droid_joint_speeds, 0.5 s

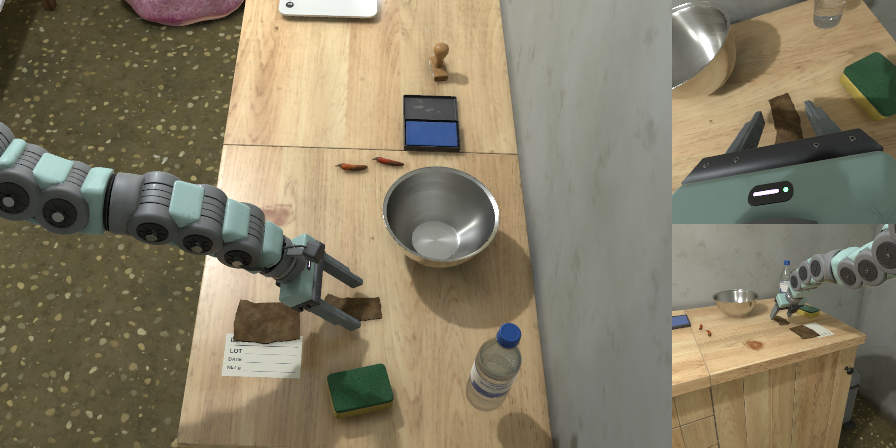R joints 65 7 13 14 23 -13 3, 165 -666 27, 10 -67 -73, -99 -14 0, 70. Torso joints 514. Base. Camera -468 -766 1187, 56 11 -82, 21 -98 1

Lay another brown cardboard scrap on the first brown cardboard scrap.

[-0.01, 0.00, -0.01, -0.02, 0.01, 0.02, -0.02, 0.48, 0.000, 0.000, 0.000, 0.000]
